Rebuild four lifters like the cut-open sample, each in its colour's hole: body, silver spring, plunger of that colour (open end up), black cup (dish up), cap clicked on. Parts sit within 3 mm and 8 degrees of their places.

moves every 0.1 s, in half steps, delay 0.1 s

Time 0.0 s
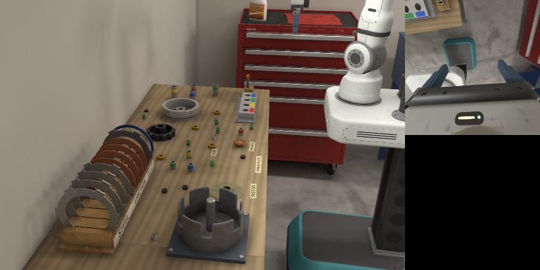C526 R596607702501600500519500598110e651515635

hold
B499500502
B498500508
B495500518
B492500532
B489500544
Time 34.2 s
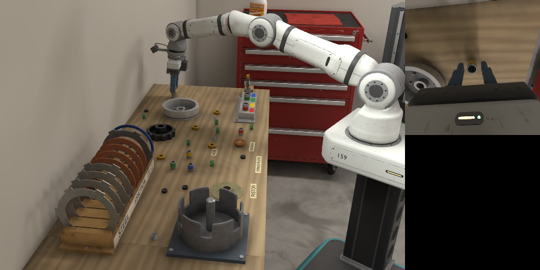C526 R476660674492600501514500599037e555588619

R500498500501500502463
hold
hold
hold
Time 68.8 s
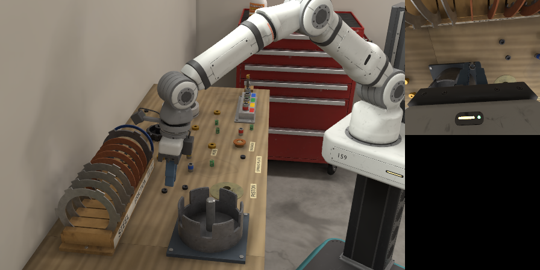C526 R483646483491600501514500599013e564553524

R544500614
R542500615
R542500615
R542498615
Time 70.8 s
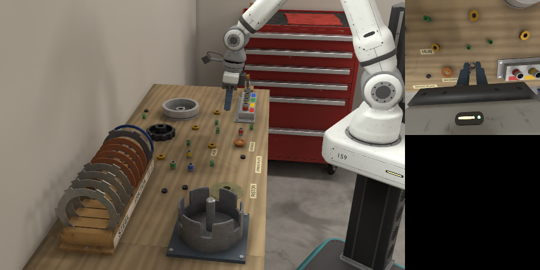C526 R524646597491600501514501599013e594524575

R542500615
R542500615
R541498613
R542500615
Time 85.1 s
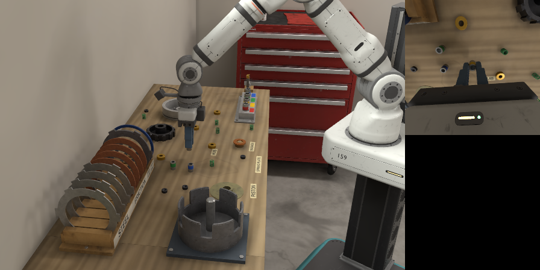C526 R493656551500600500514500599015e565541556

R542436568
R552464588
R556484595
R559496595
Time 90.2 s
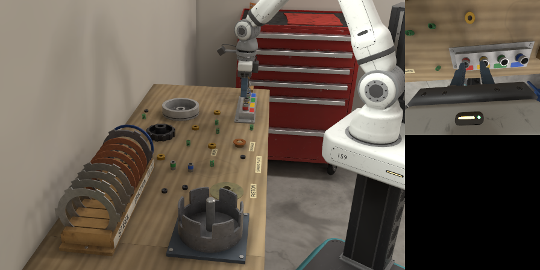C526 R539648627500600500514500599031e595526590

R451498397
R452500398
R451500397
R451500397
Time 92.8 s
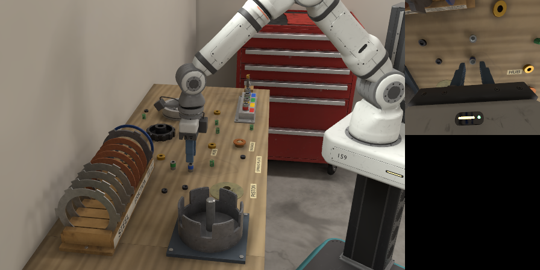C526 R494658531500600500514500599031e566542547

R498538501
R500528500
hold
hold
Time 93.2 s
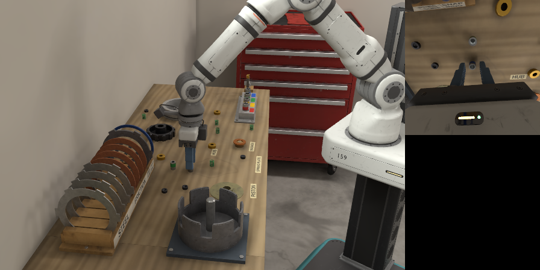C526 R494664531500600500514500599031e563545546

R500500500
hold
hold
R500500500500500500469
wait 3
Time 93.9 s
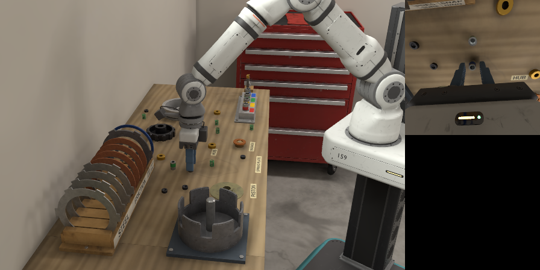C526 R494665531500600500514500599030e563545546

hold
hold
hold
hold
R500484500
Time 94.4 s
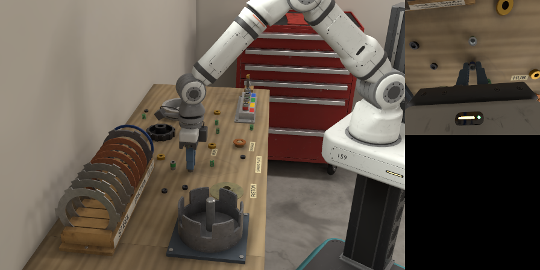C526 R494665531500600500514500599015e563545546

R500458500
R503428510
R511408526
R522414552
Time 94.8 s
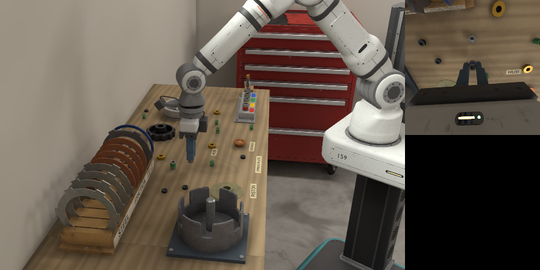C526 R494655532500600500514500599015e566542547

R533438580
R542466598
R545486608
R546496610
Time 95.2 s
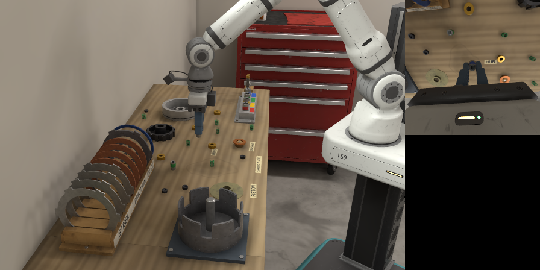C526 R501644548500600500514500599015e576533555

R546500610
R546500610
R546500610
R546500610
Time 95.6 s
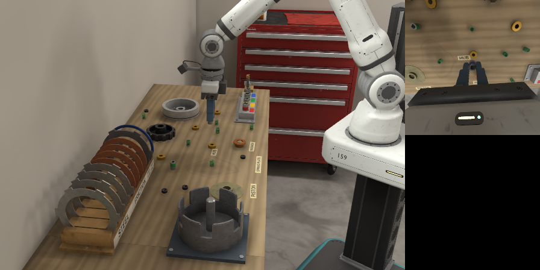C526 R510644570500600500514500599015e583528564

R546500610
R546498610
R546498610
R546500610
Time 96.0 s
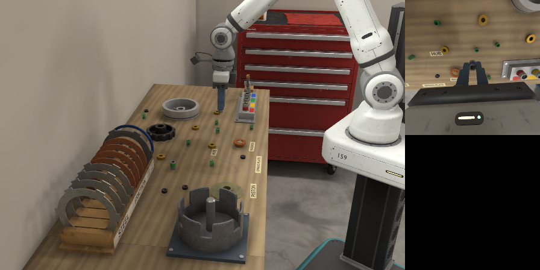C526 R519644592500600500514501599015e588526573

R546500610
R545500608
R545498608
R546500610
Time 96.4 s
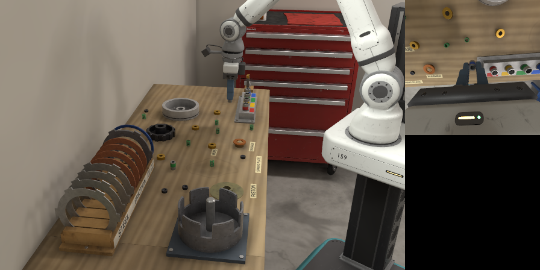C526 R528644614500600499514501599015e592526581

R546500610
R546500610
R545500608
R546500610
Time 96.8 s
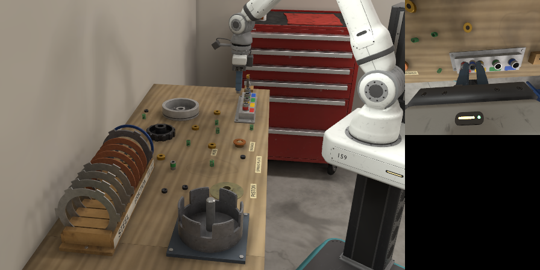C526 R537644636500600499514501599015e595527591

R546500610
R543500600
R535498584
R524500556
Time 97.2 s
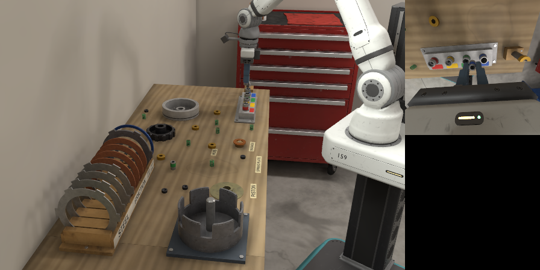C526 R546644657500600499514501599015e596530601

R512500528
hold
hold
hold
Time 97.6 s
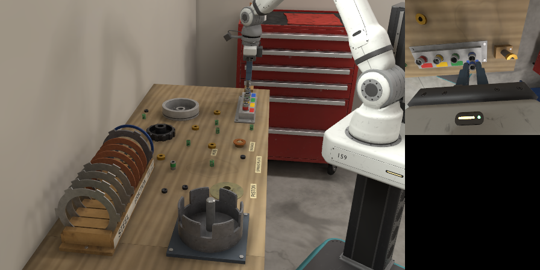C526 R548644662500600500514500599015e597531605

hold
R501512497
R501526497
R501532497
R500524500
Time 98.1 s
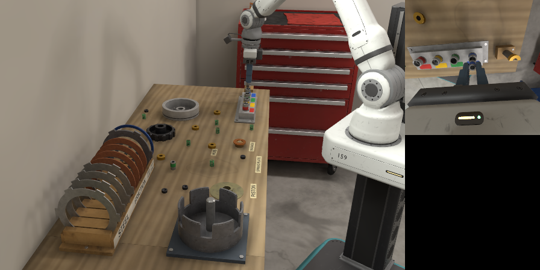C526 R548647662500600500514500599015e596532605

R500518500
R500516500
R500520500
R500522500
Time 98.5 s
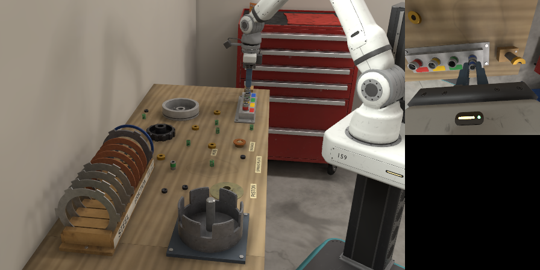C526 R548651662500600500514500599015e595534607

R500516500
hold
hold
hold
R500500500500500500516
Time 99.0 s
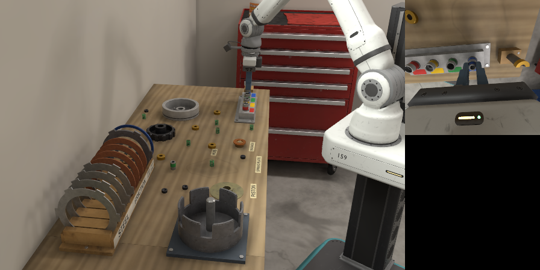C526 R548654662500600500514500599015e594535608

hold
hold
hold
hold
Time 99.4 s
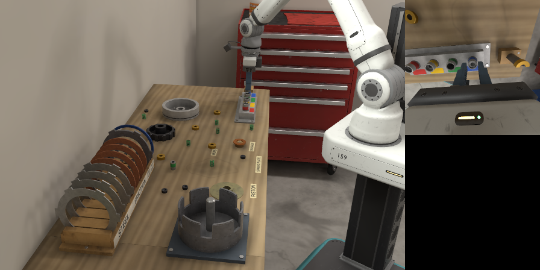C526 R548654662500600500514500599028e594535608

hold
R497490495
R491470484
R478462459500502500500
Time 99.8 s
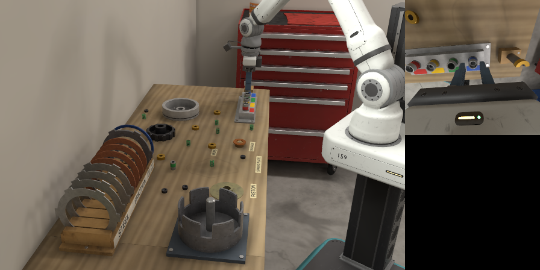C526 R548653661500600500514500599031e594534608

R462470427
R449486405500502500500
R444494398500502500500
R446498397500504500500
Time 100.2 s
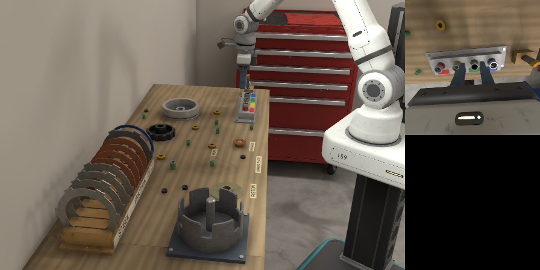C526 R540648647500600500516500599031e594530599

R446500397500504500500
R443500396
R443500396498504501500
R444498398
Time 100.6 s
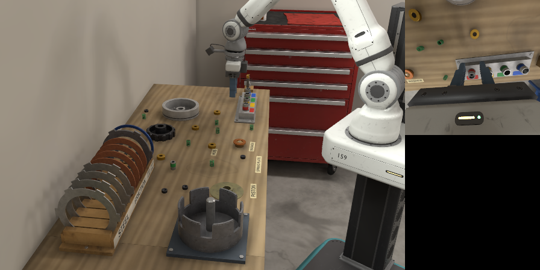C526 R529648626500600501518499598031e590529590

R444500398498504501500
R444500398
R444500398498502501500
R444498398498502501500
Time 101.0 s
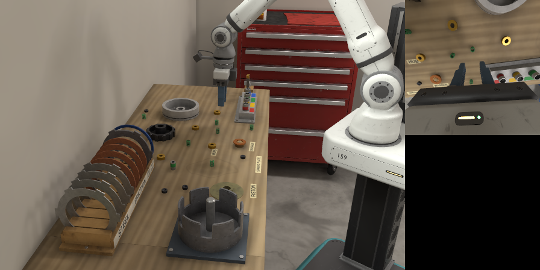C526 R518648605500600501520499598031e586529581

R446500397498504501500
R446500397
R446500397500504500500
R444500398
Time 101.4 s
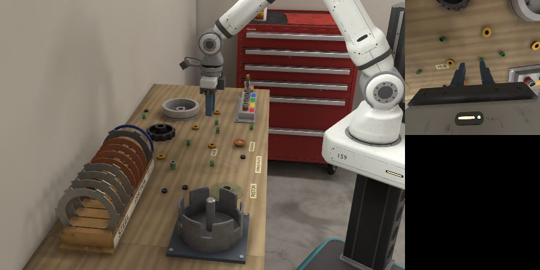C526 R508648585500600500522500598031e580530573

R444500398498504501500
R444500398
R446500397498502501500
R446500397500502500500
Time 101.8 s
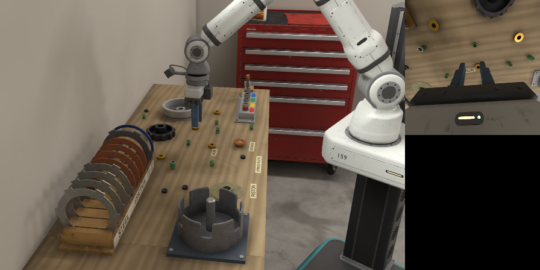C526 R497648564500600500525500597031e574534564

R444502398499504498500
R445508400
R447522402498504501500
R457538419
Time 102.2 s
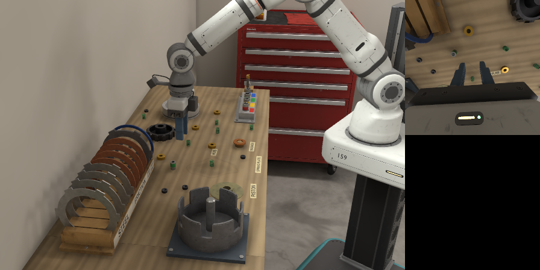C526 R486649544501600501527499596031e566541555

R473552446
R486546476
R496524493
R499504498
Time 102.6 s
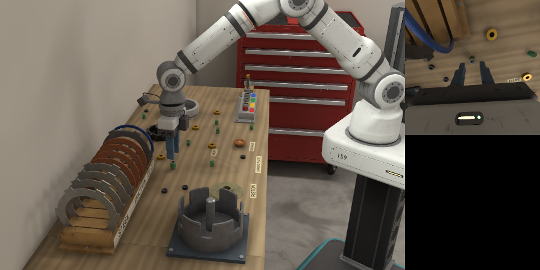C526 R481658534500600500528500596031e559549548

hold
hold
R499518503
R499536503
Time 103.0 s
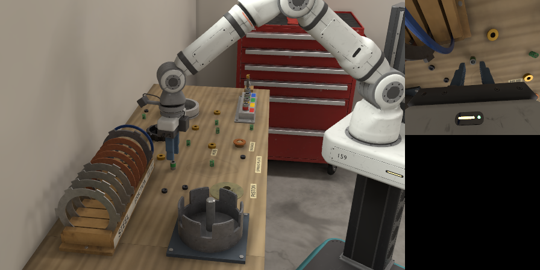C526 R481658534500600500528500596031e559549548

R501540502
R500528500
hold
R500506500
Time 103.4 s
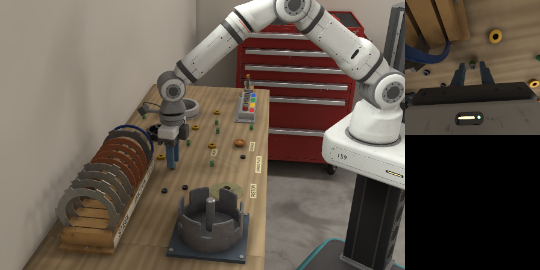C526 R481664534500600500528500596031e556552548

hold
hold
hold
R500498500500500500469
hold
